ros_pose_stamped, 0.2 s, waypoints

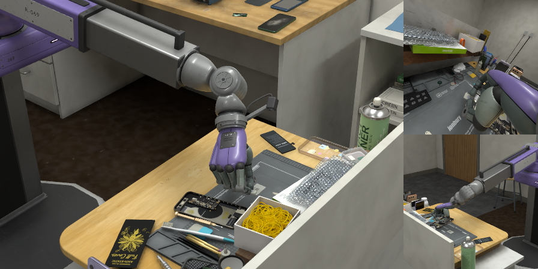R 879 -15 45, 35 0 -93, 38 -91 15, 0, tips 18 36 104, 19 58 104, 7 32 73, -8 29 66, -17 31 59. Camera 1519 -890 872, -55 64 -53, 77 64 -3
pose: {position: {x: 0.8791, y: -0.0147, z: 0.0450}, orientation: {x: 0.962, y: 0.203, z: 0.176, w: 0.039}}
gripper: {position: 0.0000}
thumb: {thumb_x: 0.0182, thumb_y: 0.0359, thumb_z: 0.1044}
index: {index_x: 0.0194, index_y: 0.0581, index_z: 0.1039}
middle: {middle_x: 0.0068, middle_y: 0.0323, middle_z: 0.0733}
ring: {ring_x: -0.0080, ring_y: 0.0286, ring_z: 0.0664}
little: {little_x: -0.0172, little_y: 0.0312, little_z: 0.0586}

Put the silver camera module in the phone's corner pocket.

pose: {position: {x: 0.8318, y: -0.0269, z: 0.0454}, orientation: {x: 0.968, y: 0.167, z: 0.184, w: 0.038}}
thumb: {thumb_x: 0.0184, thumb_y: 0.0391, thumb_z: 0.1020}
index: {index_x: 0.0201, index_y: 0.0537, index_z: 0.1016}
middle: {middle_x: 0.0067, middle_y: 0.0323, middle_z: 0.0737}
ring: {ring_x: -0.0082, ring_y: 0.0286, ring_z: 0.0649}
little: {little_x: -0.0167, little_y: 0.0313, little_z: 0.0593}
